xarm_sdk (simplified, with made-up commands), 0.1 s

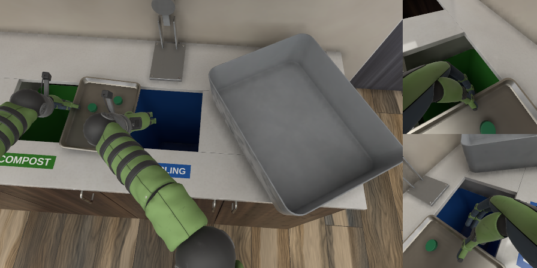R 765 256 978, 43 44 -79, 27 -90 -35, 55, tips 15 6 146, 23 76 144, 6 76 144. L 818 464 932, 35 -44 -83, -24 -90 37, 2, tips 16 -37 146, 22 -55 144, 6 -53 144. Camera 363 7 1792, 41 2 -91, 7 -100 1
right.set_servo_cartesian([764.9, 256.3, 977.9, -156.2, -30.0, 4.0])
right.set_gripper_position(396)
right.move_thumb(15.4, 6.1, 145.8)
right.move_index(23.1, 76.1, 143.9)
right.move_middle(6.2, 76.2, 143.8)
left.set_servo_cartesian([817.6, 463.8, 932.4, 155.7, -24.7, -4.5])
left.set_gripper_position(11)
left.move_thumb(15.8, -37.4, 146.3)
left.move_index(22.3, -55.5, 143.7)
left.move_middle(6.3, -52.5, 143.7)

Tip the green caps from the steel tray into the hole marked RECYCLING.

right.set_servo_cartesian([763.2, 257.6, 974.3, -156.2, -30.0, 3.0])
right.set_gripper_position(382)
right.move_thumb(15.3, 8.3, 146.1)
right.move_index(23.1, 73.6, 143.9)
right.move_middle(6.2, 73.6, 143.8)
left.set_servo_cartesian([817.6, 463.7, 933.2, 155.7, -25.0, -4.7])
left.set_gripper_position(0)
left.move_thumb(15.8, -66.4, 140.3)
left.move_index(19.4, -37.0, 135.5)
left.move_middle(5.5, -38.7, 136.9)
